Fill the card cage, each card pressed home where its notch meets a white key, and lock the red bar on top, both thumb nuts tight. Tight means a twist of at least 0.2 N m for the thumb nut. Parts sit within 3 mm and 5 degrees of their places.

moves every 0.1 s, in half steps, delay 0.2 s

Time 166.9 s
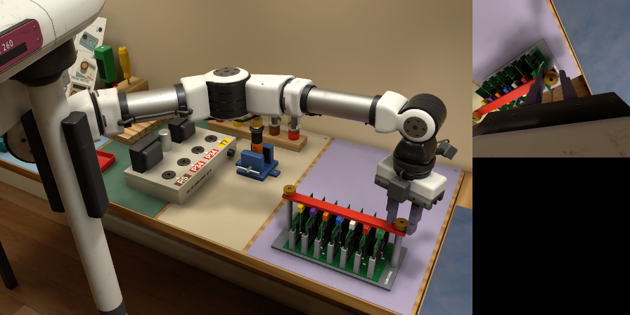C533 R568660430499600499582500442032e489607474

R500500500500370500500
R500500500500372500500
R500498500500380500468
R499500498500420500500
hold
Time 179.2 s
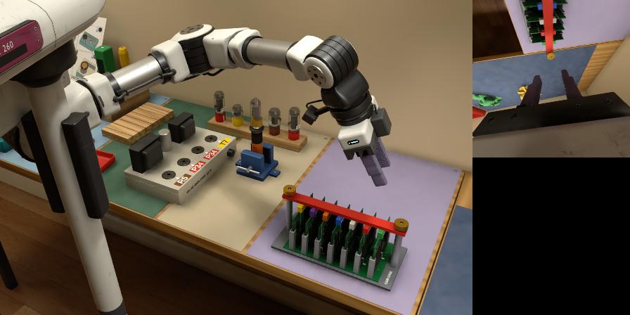C533 R556629431544590494533491594040e473595502

done
